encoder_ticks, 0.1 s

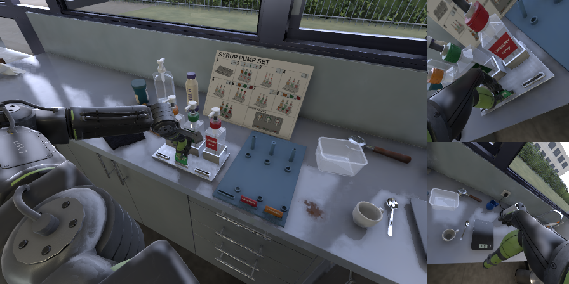R joints 99 23 -62 79 -119 100 -133, 585 -108 371, 0 0 -100, 100 0 0, 96, tips 15 -12 123, 21 106 124, 4 106 125, -13 107 122, -28 104 102. L joints 99 101 -115 113 56 -58 44, 345 529 56, -18 6 -98, -91 -39 15, 0, tips 14 -41 124, 23 -53 126, 5 -55 125, -10 -42 56, -22 -42 51. Torso joints 447. Base. Head 48 41. Camera 79 65 575, 50 56 -66, 74 -67 0
3172,2309,1343,2948,697,3180,538,96,15,-12,123,21,106,124,4,106,125,-13,107,122,-28,104,102,3174,3199,741,3333,2687,1387,2549,0,14,-41,124,23,-53,126,5,-55,125,-10,-42,56,-22,-42,51,447,0,0,2048,2595,2512

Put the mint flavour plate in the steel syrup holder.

3172,2308,1343,2947,697,3180,537,96,15,-12,123,21,106,124,4,106,125,-13,107,122,-28,104,102,3172,3192,738,3326,2687,1391,2552,0,18,-63,115,20,-41,121,5,-45,120,-10,-42,57,-22,-42,51,447,0,0,2048,2595,2512
